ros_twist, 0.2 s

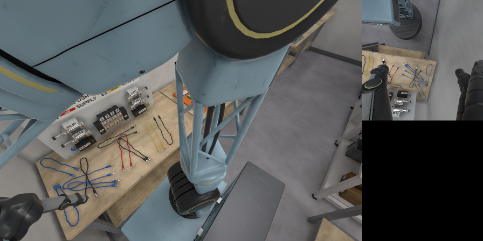R 286 336 544, 0 0 -100, 0 100 0, 152, tips 0 -93 176, 30 119 162, 0 90 178, -30 128 154. Base. Head -51 50. Camera -12 144 1039, 40 -49 -77, -77 -63 0

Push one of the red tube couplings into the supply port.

twist: {linear: {x: 0.000, y: 0.000, z: 0.000}, angular: {x: 0.00, y: 0.00, z: 0.00}}
gripper: {position: 0.152}
thumb: {thumb_x: 0.000, thumb_y: 0.000, thumb_z: 0.000}
index: {index_x: 0.000, index_y: 0.000, index_z: 0.000}
middle: {middle_x: 0.000, middle_y: 0.000, middle_z: 0.000}
ring: {ring_x: 0.000, ring_y: 0.000, ring_z: 0.000}
cmd_vel: {linear: {x: -0.028, y: 0.001}, angular: {z: -0.21}}
head: {pan: 0.00, tilt: 0.00}
